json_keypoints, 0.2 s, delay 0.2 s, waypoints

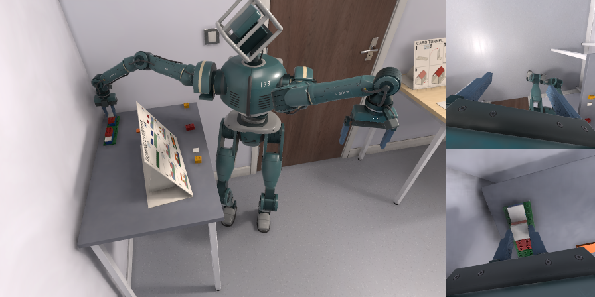R 5 -806 57, 0 -1 -100, -38 92 -1, 31. L 424 391 376, 0 0 -100, 0 -100 0, 110. Base. Camera 1144 106 947, -72 -16 -67, -20 98 -3
{"right": {"points": [4.1, -804.3, 177.5, 14.3, -829.4, 57.9, -5.0, -782.5, 57.1]}, "left": {"points": [423.8, 391.5, 496.2, 423.7, 326.5, 376.2, 423.8, 456.5, 376.2]}, "base": [0.0, 0.0, 0.000]}

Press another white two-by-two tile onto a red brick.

{"right": {"points": [4.5, -804.8, 177.5, 8.5, -815.2, 57.6, 0.8, -796.8, 57.4]}, "left": {"points": [423.7, 391.2, 497.0, 423.8, 326.2, 377.0, 423.8, 456.2, 377.0]}, "base": [0.1, 0.1, 0.000]}
